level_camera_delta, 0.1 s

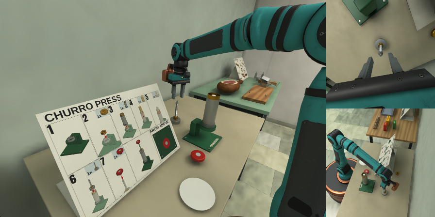R 93 273 774, 0 100 0, -86 0 -52, 44. Base. Camera 435, 2 41 91, 100 -5 0

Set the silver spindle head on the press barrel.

R501530500
